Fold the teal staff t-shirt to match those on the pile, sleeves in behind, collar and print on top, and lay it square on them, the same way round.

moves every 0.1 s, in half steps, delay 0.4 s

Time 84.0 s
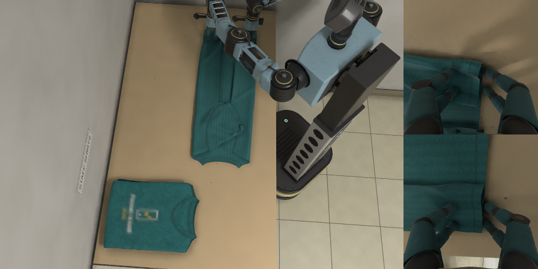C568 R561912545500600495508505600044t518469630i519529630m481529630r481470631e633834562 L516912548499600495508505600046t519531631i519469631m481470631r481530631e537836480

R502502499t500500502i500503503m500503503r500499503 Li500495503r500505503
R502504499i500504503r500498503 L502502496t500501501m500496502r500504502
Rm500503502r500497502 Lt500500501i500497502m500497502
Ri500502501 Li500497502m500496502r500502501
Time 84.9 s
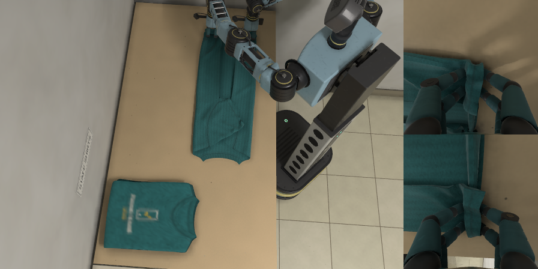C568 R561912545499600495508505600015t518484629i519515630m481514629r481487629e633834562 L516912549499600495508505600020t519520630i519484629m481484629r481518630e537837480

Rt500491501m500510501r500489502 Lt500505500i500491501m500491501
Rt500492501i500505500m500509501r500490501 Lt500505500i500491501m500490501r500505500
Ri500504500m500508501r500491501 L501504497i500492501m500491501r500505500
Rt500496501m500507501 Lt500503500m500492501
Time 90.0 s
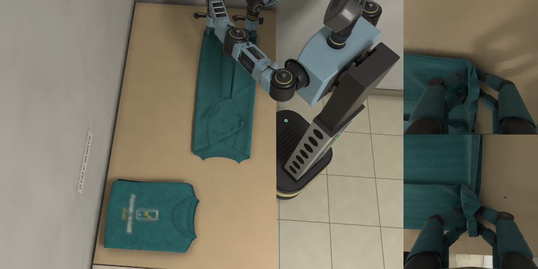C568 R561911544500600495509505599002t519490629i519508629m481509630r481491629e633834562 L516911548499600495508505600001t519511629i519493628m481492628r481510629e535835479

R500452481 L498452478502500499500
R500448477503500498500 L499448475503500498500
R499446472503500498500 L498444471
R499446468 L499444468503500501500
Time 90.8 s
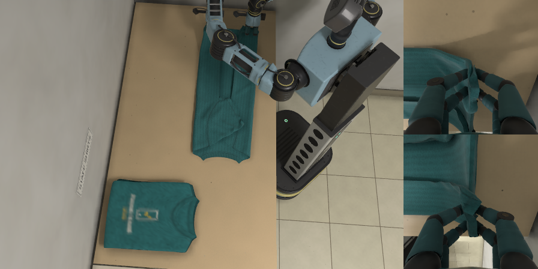C568 R560895538500600498509502600002t518490629i519508629m481509630r481491629e632826562 L515895542500600498509502600001t519511629i519493628m481492628r481510629e522824469

R499460468 L498458466
R499462468 L497462469
R500466469 L500468469499500498500
R500472469 L499470472
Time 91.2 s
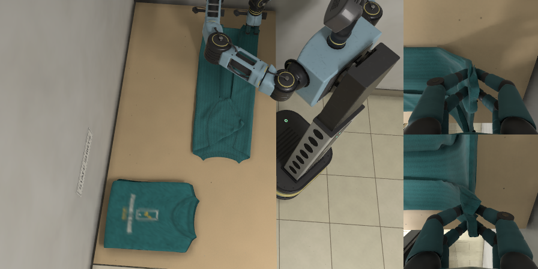C568 R559885532499600500508500600002t518490629i519508629m481509630r481491629e631822562 L515885536499600500509500600001t519511629i519493628m481492628r481510629e517818461

R500476474 L499474475
R500480477 L500478477
R500486486
hold
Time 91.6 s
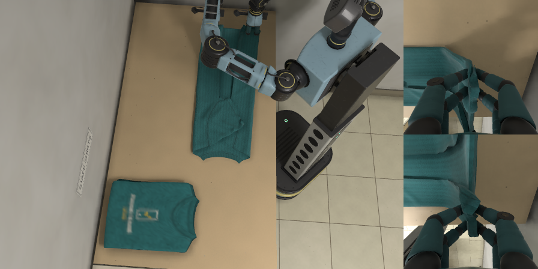C568 R559879527500600500508500600002t518490629i519508629m481509630r481491629e628819560 L514879531500600500509500600001t519511629i519493628m481492628r481510629e514815455

hold
L502498499
hold
hold
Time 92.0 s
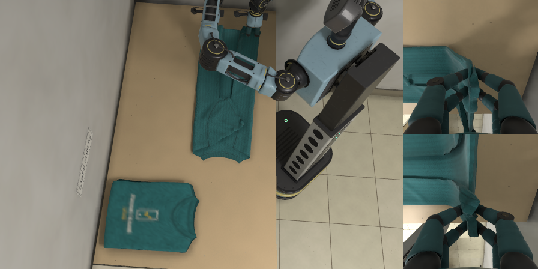C568 R558876523500600500508500600002t518490629i519508629m481509630r481491629e626817559 L513876527500600500509500600001t519511629i519493628m481492628r481510629e512813451

hold
L503500501
hold
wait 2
L502498499
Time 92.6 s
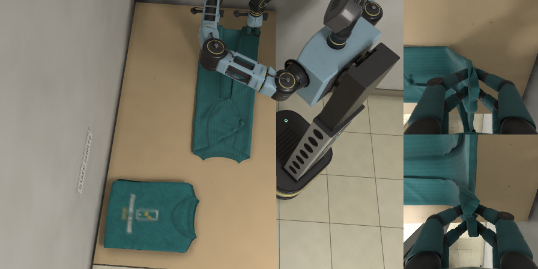C568 R558876523500600500508500600002t518490629i519508629m481509630r481491629e626817559 L513875527500600500509500600001t519511629i519493628m481492628r481510629e512813451

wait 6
B499502500
B494507500
B486515500
B477523500
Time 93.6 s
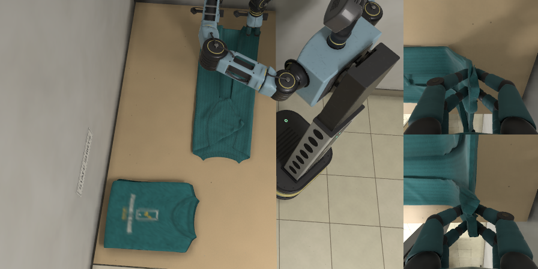C568 R558876523500600500508500600002t518490629i519508629m481509630r481491629e626817559 L513876527500600500509500600001t519511629i519493628m481492628r481510629e512813451

B471531500
B465537500
B460542500
B457545500
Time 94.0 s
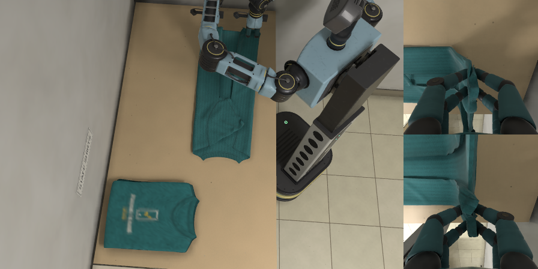C568 R558876520500600499508501600002t518490629i519508629m481509630r481491629e626817555 L513876524500600499509501600001t519511629i519493628m481492628r481510629e512813447

B455547501
B455548501
B456547500
B458544500
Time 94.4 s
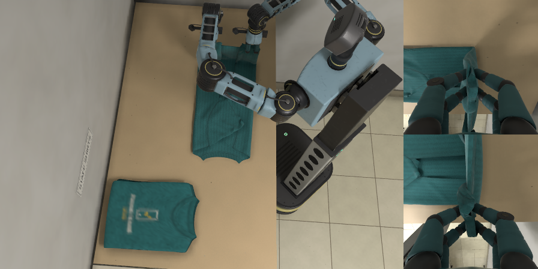C568 R556876498500600500508500600002t518490629i519508629m481509630r481491629e624817533 L511876502500600500509500600001t519511629i519493628m481492628r481510629e510813425

B462540500
B468534500
B474528500
B481520500
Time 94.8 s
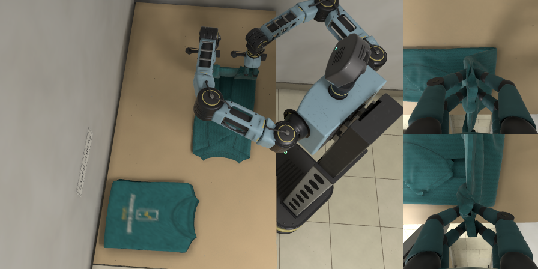C568 R553876469500600500508500600002t518490629i519508629m481509630r481491629e621817505 L508875473500600500509500600001t519511629i519493628m481492628r481510629e507813397

B488512500
hold
hold
hold
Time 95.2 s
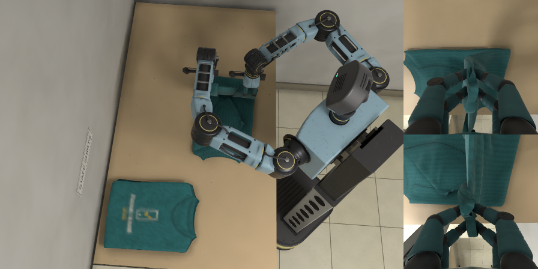C568 R551876448500600500508500600002t518490629i519508629m481509630r481491629e619817484 L506875452500600500509500600001t519511629i519493628m481492628r481510629e505813377

L502498499
hold
hold
hold
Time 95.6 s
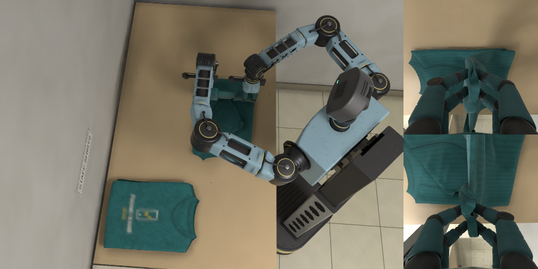C568 R551876444500600500508500600002t518490629i519508629m481509630r481491629e619817480 L505876448500600500509500600001t519511629i519493628m481492628r481510629e505813372

hold
hold
hold
hold
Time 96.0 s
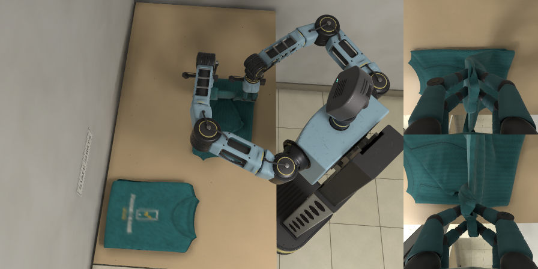C568 R551876444500600500508500600002t518490629i519508629m481509630r481491629e618817480 L505875448500600500509500600001t519511629i519493628m481492628r481510629e504813372

R501502490 L501502490
R501506483 L500504481
R499508475503500501500 L500508474503500501500
R498510471 L498510471
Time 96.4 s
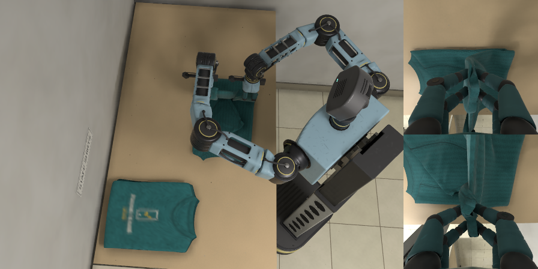C568 R551876445500600500508500600002t518490629i519508629m481509630r481491629e618817480 L505876449500600500509500600001t519511629i519493628m481492628r481510629e504813372

R498512466 L498512466
R498514466502500499500 L497514464502500499500
R498516463503500501500 L498518463
R497518462 L497520462503500501500
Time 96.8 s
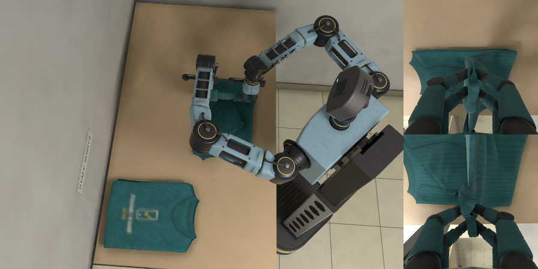C568 R550877442500600500508500600002t518490629i519508629m481509630r481491629e617817479 L505876446500600500509500600001t519511629i519493628m481492628r481510629e503813369

R496522460503500501500 L496522460503500501500
R496524460 L496522460
R496526460503500501500 L496524460502500499500
R498526459503500501500 L498526459502500499500
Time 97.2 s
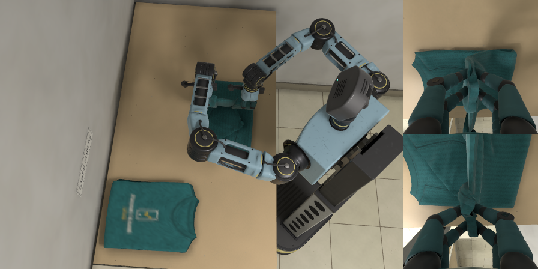C568 R549879436500600502508498600002t518490629i519508629m481509630r481491629e613818476 L504879440500600502509498600001t519511629i519493628m481492628r481510629e501814363

R498526459504500500500 L499528461504500500500
R497528462 L497528462
R498530463503500501500 L497530462
R498532463503500501500 L497530464503500501500
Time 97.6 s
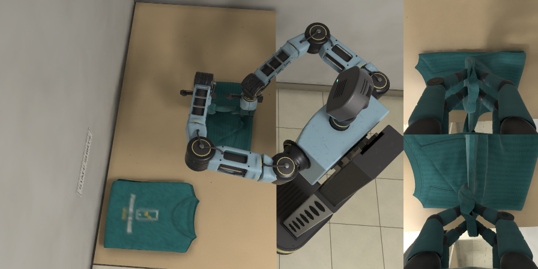C568 R548884429500600504508496600002t518490629i519508629m481509630r481491629e609820473 L503884433500600504509496600001t519511629i519493628m481492628r481510629e499816355

R498534466503500501500 L498532466
R499534468503500501500 L499534468504500500500
R498532471503500501500 L497534469
R499532472503500501500 L498532471
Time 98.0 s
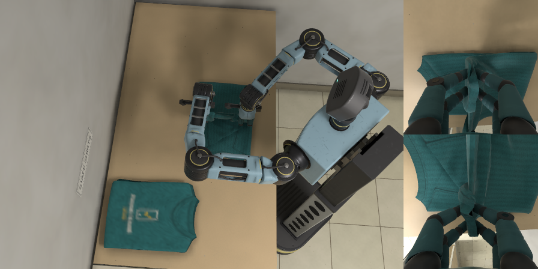C568 R547889422501600506508494599002t518490629i519508629m481509630r481491629e604822468 L502889426500600506509494599001t519511629i519493628m481492628r481510630e499819348

R499532475503500501500 L499532475502500499500
R500530477 L500530477
R501528478503500501500 L501528478503500501500
R500526481 L500526481
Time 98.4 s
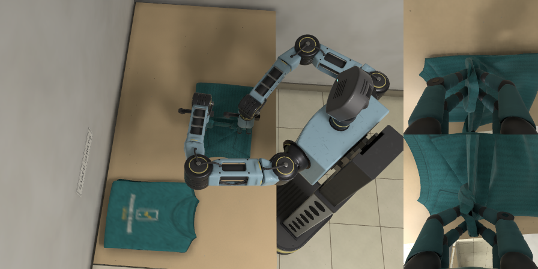C568 R546895416501600508509492599002t518490629i519508629m481509630r481491629e601825463 L501895420500600508509492599001t519511629i519493628m481492628r481510630e498821342

R501524483 L499524484503500501500
R501522487501500502500 L501520487
R502514492 L501512490
hold
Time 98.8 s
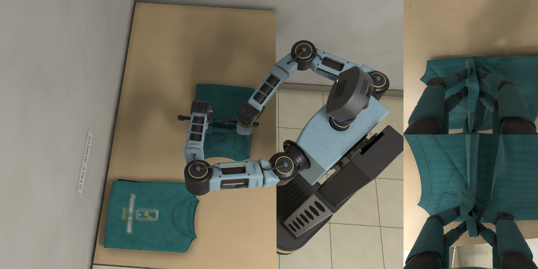C568 R546901412501600509509491599002t518490629i519508629m481509630r481491629e598828459 L501901416501600509509491599001t519511629i519493628m481492628r481510630e499823338

L502500499
hold
hold
hold
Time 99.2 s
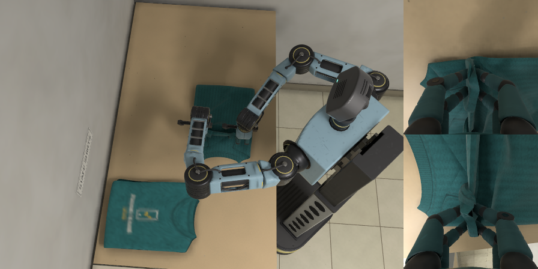C568 R545905410501599510508490599002t518490629i519508629m481509630r481491629e597830457 L500905414501599510509490599001t519511629i519493628m481492628r481510630e499825336

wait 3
R505500497 L504500495
R507500493 L506500491
R508502490502500499500 L507500489
R508502490 L507500489500498500500
R506500491500500500500
R504500495498500501500t500518491i500472481m500470481r500528482 L504500495t500482491i500526484m500527483r500470481
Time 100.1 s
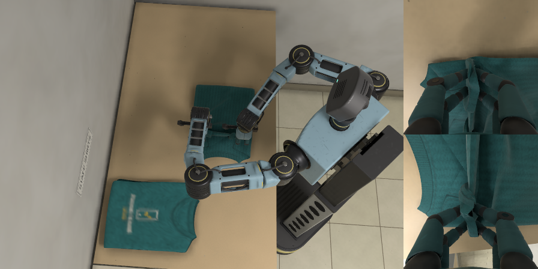C568 R545905409501599510509490599002t518490629i519508629m481509630r481491629e597830456 L500905413501599510509490599001t519511629i519493628m481492628r481510630e499825336

R503498498496500500500t500513494i500478487m500476487r500522488 L503500498496500500500t500485493i500522488m500523487r500475485
R503498498494500501500t500512495i500480489m500479489r500520490 L503498498t500487494i500519490m500520489r500477487
R503498498494500501500t500508497i500486493m500485492r500514493 L503498498494500501500t500491496i500513493m500514493r500483491
R503500498494500501500t500498500i500500499m500499498r500501499 L501498497494500501500t500501500i500499500m500500499r500498499
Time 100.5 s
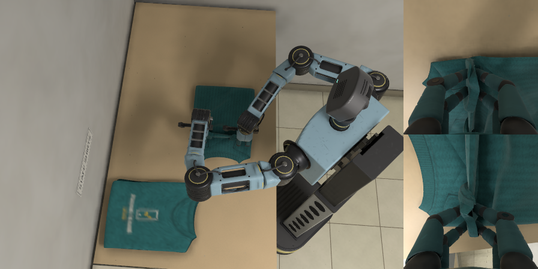C568 R546906408501599511509489599002t518490629i519508629m481509630r481491629e596830456 L501906412501599510508490599001t519511629i519493628m481492628r481510630e499825334

R502500499496500500500t500492502i500510502m500508501r500492502 L501498497494500501500t500508502i500489502m500491502r500508501
R502498499496500500500t500490502i500512502m500510501r500489502 L502498499494500501500t500510502i500487503m500488503r500511502e497492514
R502498499493500500500t500488502i500515502m500514502r500486502 L504498500496500500500t500512501i500484502m500485502r500514501
Rt500493501i500509501m500509501r500491501 L504498500493500500500t500507500i500491501m500491501r500509500
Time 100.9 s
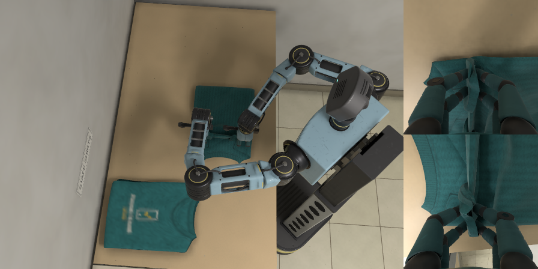C568 R546906407501600508509492599002t518490629i519508629m481510630r481490629e597830457 L501906411501600508508492599002t519511629i519492628m481491629r481510630e499825335

R503498498494500501500t500494500i500507500m500507500r500493500 Lt500505500i500493500m500493500r500507500
R504498500494500501500t500496500i500505500m500505500r500495500 L502498499494500501500t500505500i500495500m500494500r500506500
R503498501494500501500t500495500i500505500m500505500r500495500 L502498499494500501500i500495500
R503498501496500500500t500495500i500505500m500505500r500495500 L502498499494500501500t500506500i500494500m500494500r500506500
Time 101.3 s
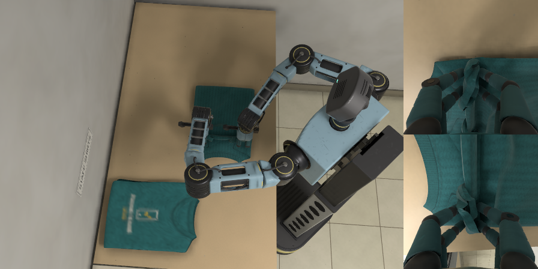C568 R546906407500600504509496600022t518480631i519519631m481519631r481481631e598831458 L501906411500600504508496600024t519521631i519481631m481481631r481519631e499824337

R502498499496500500500t500495500i500506500m500506500r500495500 L502498499494500501500i500495500
R502498499493500500500t500495500i500505500m500505500r500495500 L503496498496500500500t500505500i500494500m500494500r500506500
Rt500495500i500506500m500506500r500494500 L504496500496500500500t500505500i500495500m500495500r500505500
R503498501494500501500t500495500i500505500m500505500r500494500 L503496501494500501500t500505500i500494500m500494500r500506500
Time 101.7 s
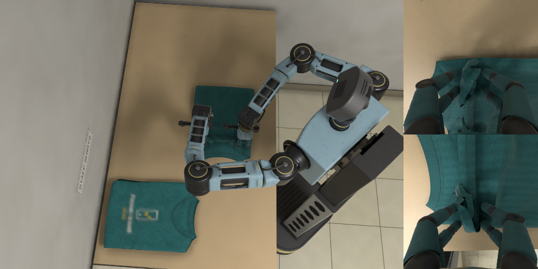C568 R546906407500600500509500600037t518473631i519526631m481526631r481474631e599832459 L501906411500600501508499600038t519527631i519473631m481473631r481527631e499824339

R503496501494500501500t500495500i500506500m500506500r500494500 L503496501493500500500t500505500i500495500m500495500r500505500
R503496501494500501500t500496500 L503496501493500500500r500504500
hold
hold
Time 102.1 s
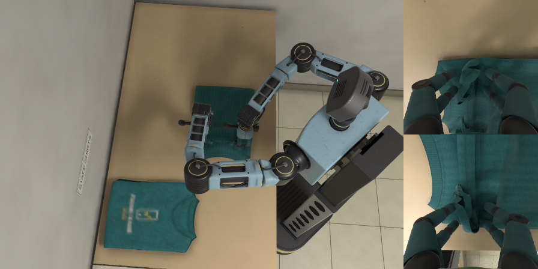C568 R546905407500600497509503600048t518467631i519532631m481532631r481468631e599832460 L501905410500600497508503600050t519533631i519467631m481467631r481533631e499823340

hold
hold
hold
hold
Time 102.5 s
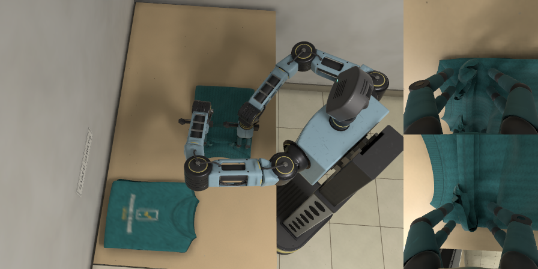C568 R546905407499600494509506599058t518462631i519537631m481537631r481463631e600833462 L501905411500600493508507599059t519538631i519463631m481463631r481537631e498823342

hold
hold
hold
hold
